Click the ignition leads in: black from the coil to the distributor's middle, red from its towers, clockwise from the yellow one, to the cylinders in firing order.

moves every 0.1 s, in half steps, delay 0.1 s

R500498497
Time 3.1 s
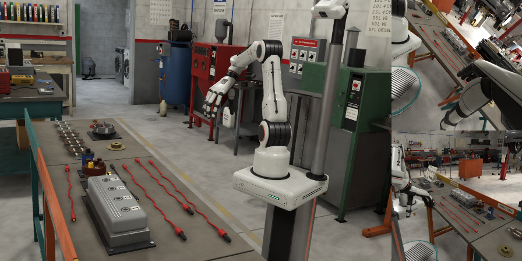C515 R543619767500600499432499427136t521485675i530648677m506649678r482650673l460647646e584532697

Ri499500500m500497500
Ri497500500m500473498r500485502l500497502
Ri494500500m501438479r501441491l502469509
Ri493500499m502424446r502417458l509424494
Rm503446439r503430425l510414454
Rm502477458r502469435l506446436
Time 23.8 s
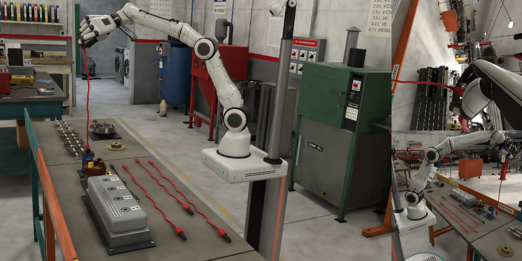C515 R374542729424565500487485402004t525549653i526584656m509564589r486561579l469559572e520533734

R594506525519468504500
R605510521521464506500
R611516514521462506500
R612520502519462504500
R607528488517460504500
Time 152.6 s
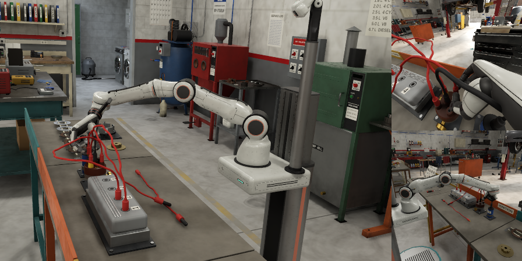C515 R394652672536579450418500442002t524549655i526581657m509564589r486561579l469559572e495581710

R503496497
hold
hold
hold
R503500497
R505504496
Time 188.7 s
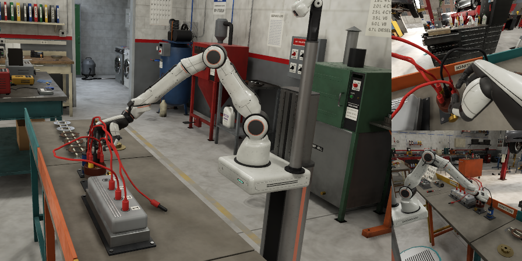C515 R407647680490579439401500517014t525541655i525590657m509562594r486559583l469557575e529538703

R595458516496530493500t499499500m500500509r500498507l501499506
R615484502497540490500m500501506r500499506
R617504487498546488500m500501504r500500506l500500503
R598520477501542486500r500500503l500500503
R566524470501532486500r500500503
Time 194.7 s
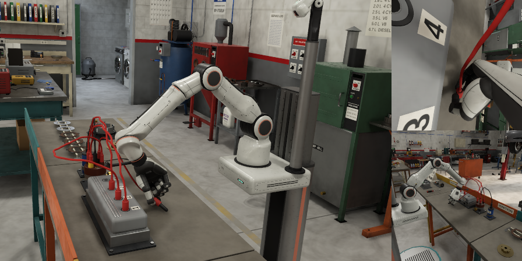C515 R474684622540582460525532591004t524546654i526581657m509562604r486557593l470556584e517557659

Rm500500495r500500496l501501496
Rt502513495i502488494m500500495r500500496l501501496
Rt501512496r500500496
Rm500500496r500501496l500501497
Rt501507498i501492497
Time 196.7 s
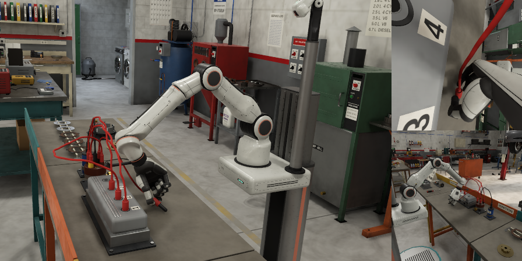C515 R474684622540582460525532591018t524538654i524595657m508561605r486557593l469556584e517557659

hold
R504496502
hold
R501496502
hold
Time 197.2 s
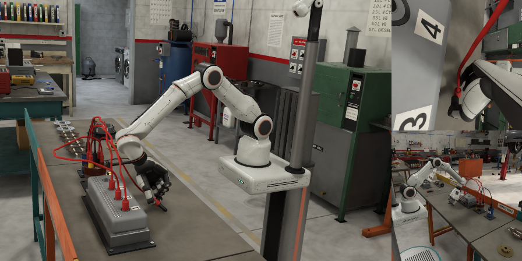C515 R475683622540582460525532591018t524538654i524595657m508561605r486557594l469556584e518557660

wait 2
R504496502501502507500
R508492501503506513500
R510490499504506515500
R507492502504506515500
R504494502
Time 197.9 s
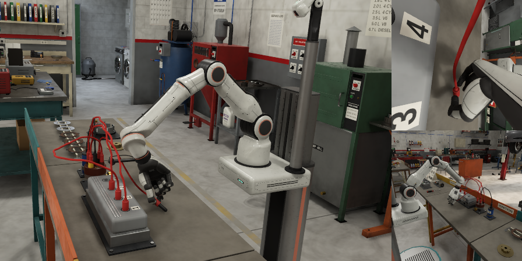C515 R475682621531586460526532591018t524538654i524595657m508561605r486557594l469556584e523551660

hold
hold
hold
Rt500503500i500497500
Rt501505500i501495500
Ri501494499
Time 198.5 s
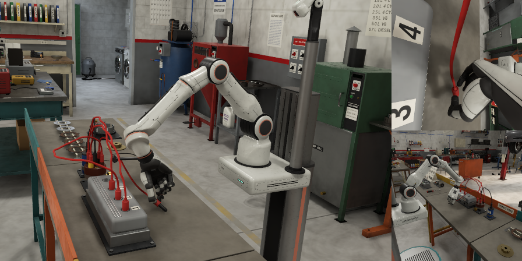C515 R476682621529587461526532591016t524540654i524594657m508561605r486557594l469556584e523551660

Rt500503500i501494499
Ri501495500
Rt500501500i500495500
Rt500502500i500495500
Rt500503500i500495500
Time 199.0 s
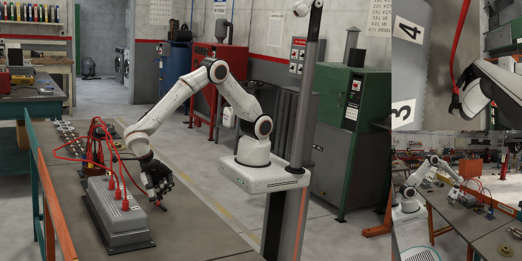C515 R476682621529587461526532591008t524544654i525586657m508561605r486557594l469556584e523551660

Rt500504500i501495500
Rt500501499i500499499
Rt500502498i500497497m500501498r500501498l501500498
Rt501504498i501495497m501500495r500500496l501501496
Rr500500496
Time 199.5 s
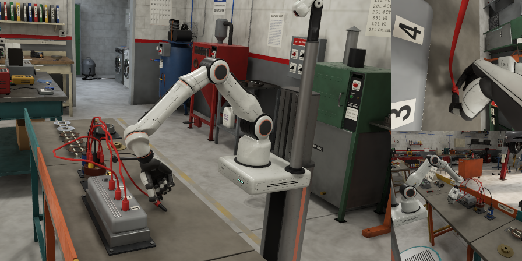C515 R476682621529587461526532591006t524545654i525584656m509562603r486557592l470556583e523551660

Rt501505498m500500495r500500496l501501496
Rt500506498i500495498m500500496r500500496l501501497
Rm500500496r500501496l501501497
Rm500500496r500501496l500501497
Rm500500496r500501496l500501497
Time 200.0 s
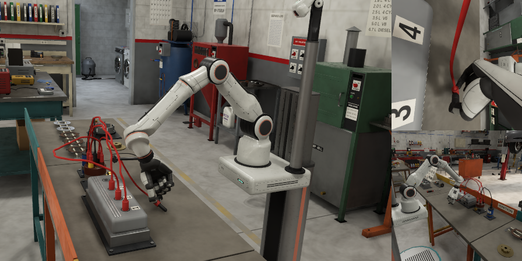C515 R476682621529587461526532591005t525546654i525583656m509562596r486557586l470558577e523551660

R501490504t501508497i502492497m500501496r500501496l500501497
R496472508t501513495i502488494
R492450515500498506500t502515494i503486493m500502498r499502498l500500498
R488430523502496514500t502516494i503485493m500501498r499502498l500500498
R486418530504494526500m500501498
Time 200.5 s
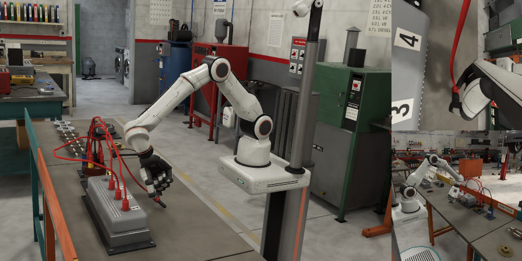C515 R474675624527588461524533591005t525547654i526583657m509563591r486559581l469559574e528545664

R479414534505490540500t501515493i502485492r500502498
R466418528506486547500
R448422516509482550500
R431432506513480549500
R421436499514480548500
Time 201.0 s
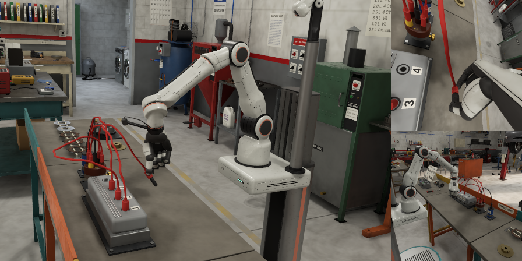C515 R462653630495594466498534594005t525547655i525583657m509564589r486561579l469559572e547532673

R416438500514480548500
R419440500513480549500
R421446499511478551500
R417458494512478548500
R417480489511482541500
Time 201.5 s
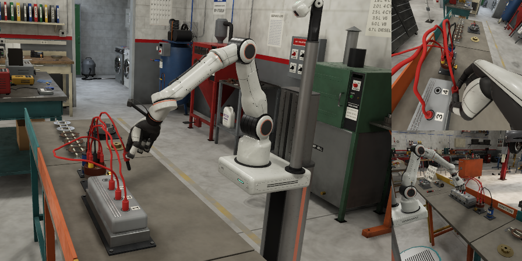C515 R438638630460587472467515593005t525547655i525583657m509564589r486561579l469559572e550530674

R425506482509486532500
R445528484507490523500
R471542490504494515500
R490546498
R501536502
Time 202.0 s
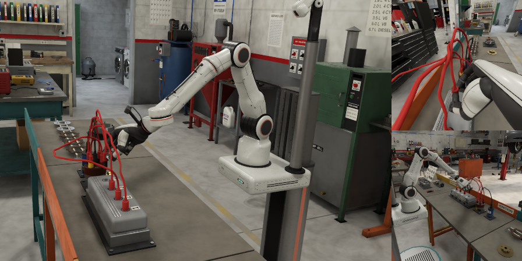C515 R422642626446580472456502590005t525547655i525583657m509564589r486561579l469559572e542535668

R503524503
hold
R501502502
hold
hold
R503500503
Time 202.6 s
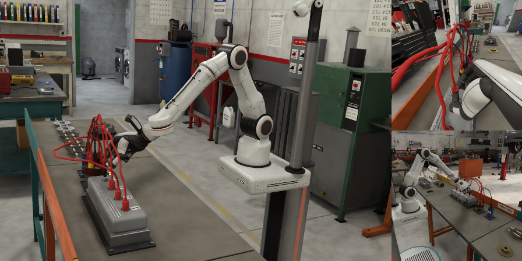C515 R422647626446579472456501590005t525547655i525583657m509564589r486561579l469559572e541536667

R505504506
R504514505
R501520504
R500518503
R501512502
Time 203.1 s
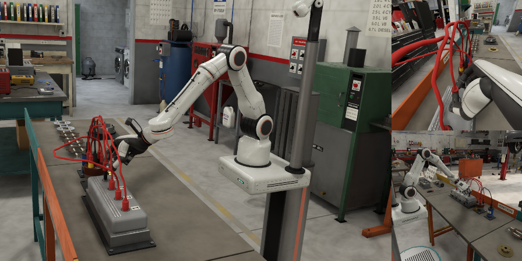C515 R422651626446579472456501590005t525547655i525583657m509564589r486561579l469559572e539537666

R504510502
R503514500
hold
hold
hold
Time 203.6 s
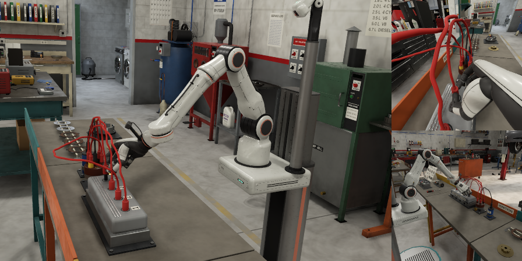C515 R423653626446579472456501590005t525547655i525582657m509564589r486561579l469559572e539538665

hold
R501504502
R501512502
R501516502
R503516503
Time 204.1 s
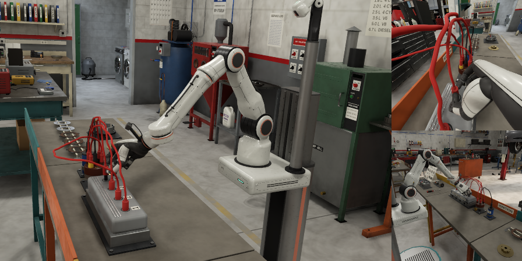C515 R423655626445579472456501590005t525547655i526582657m509564589r486561579l469559572e538539664

hold
R498510501
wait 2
Rt500517492i503484492
R500508503t502526487i505477486r499500501
R500514503t502529484i506474483r499500500
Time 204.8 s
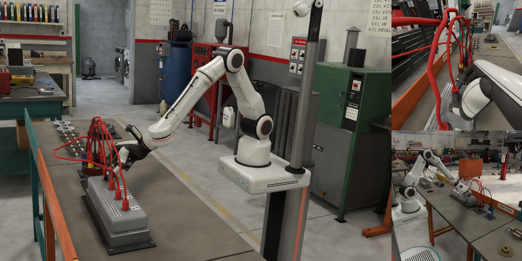C515 R423656626445579472456501590005t525546655i526582656m509564589r486561579l469559572e537539664

R501518502t502530484i506473483
R500522503
R500528503
R500532503
R498530501
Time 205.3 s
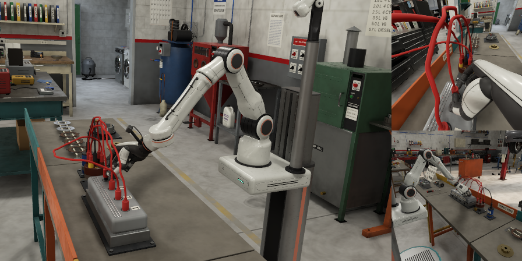C515 R423659626445579472456502590005t526547655i526582656m509564589r485561580l469559572e536541663

R498524501
R498526501
R498526501
R498530501
R498536501
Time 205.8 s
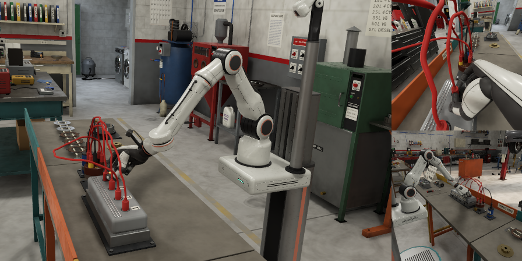C515 R423661626445578472456502590006t526546654i526582656m509564589r485561580l469559572e535541662

R498538501
R498540501
hold
R498540501
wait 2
R498504501502500499500
R500506500
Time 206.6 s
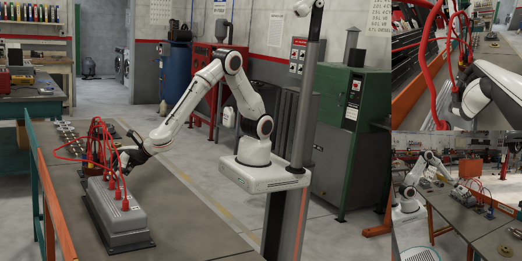C515 R423661626445578471456502590006t526546654i526582656m509564589r485561580l469559572e535541662

R500502500
R498496501498500501500
R498494501
hold
hold
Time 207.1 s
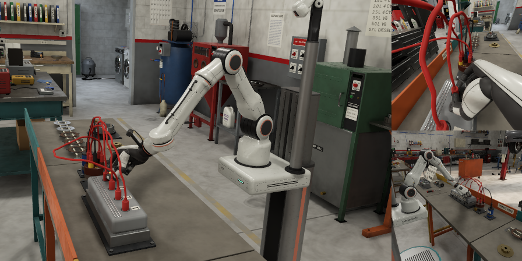C515 R423661626445578471456502590005t525547655i525582657m509564589r485561580l469559572e536541662

R498496501t501516493i503485492
R501498502t500499500i500499500
R501498502500500500500i500501500
R501496502t500498500i500502500
R505478503t500498500i500502500
R511458507t500497500i499503500
R524438513t500492499i499509499m500499506r500497504l500500503
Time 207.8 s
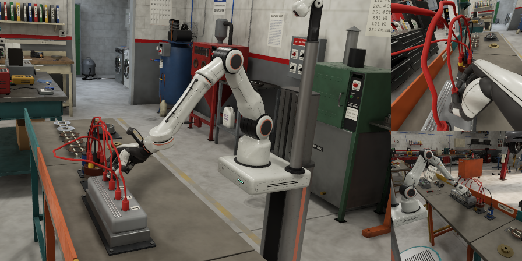C515 R424656627444578471456502590010t525544655i525585657m509564589r485561580l469559572e538539664

R539430522500502500500t499495499m500499508r501496505l500498505
R560432533t499498500m500500508r500498509l501497508
R579442543500504500500m500500508r500500506l501498507
R585456548m500499507r500500504l501500504
R584464544m500499506r500500503l501500502
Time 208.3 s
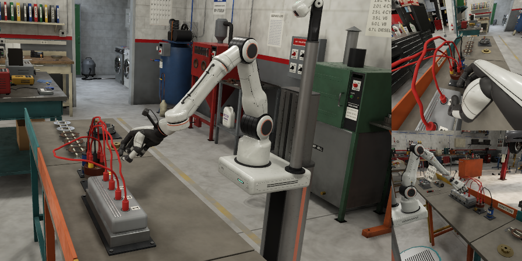C515 R441640636443578472458502591018t524539655i524593656m509562602r486558589l469556581e557528677

R579472538500498500500r500500503l501500502
R570476530r500500503
R556484523500498497500r500500503l500500502
R545488519r500499502
R533494517
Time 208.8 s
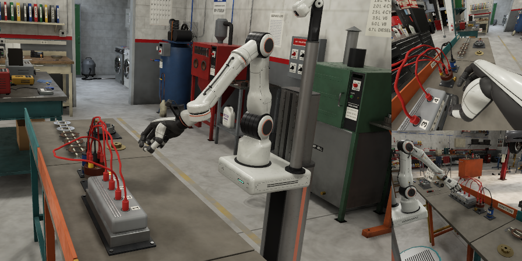C515 R458634643444578471457502590017t524539655i524594656m509562605r486557594l469556584e572524690

R524496513
hold
R504500502
hold
hold
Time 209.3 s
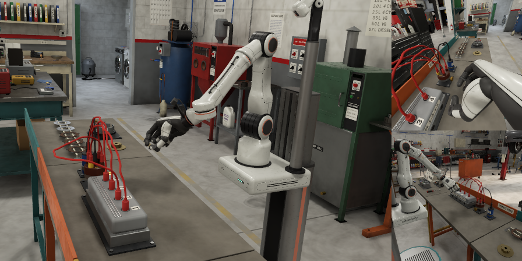C515 R461633645444578471457502590017t524539655i524594656m509562605r486557594l469556584e575524692

hold
R500498503
hold
R501498502500498500500
hold
R501500502500500500500
hold
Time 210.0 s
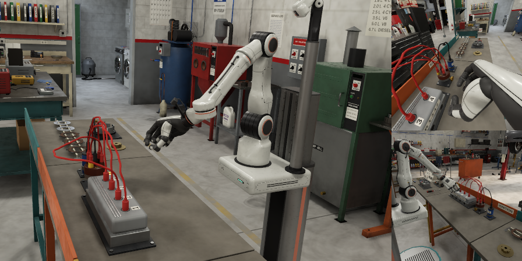C515 R461633645444578471456502590017t524539655i524594656m509562605r486557594l469556584e575524693

hold
hold
hold
hold
hold
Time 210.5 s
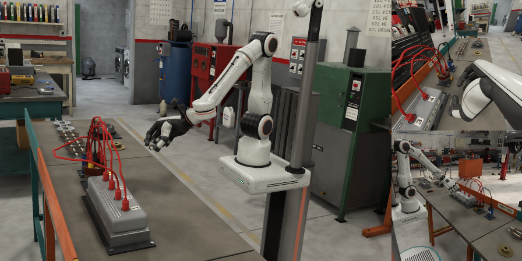C515 R461633645444578471456502590017t524539655i524594656m509562605r486557594l469556584e575524693

done
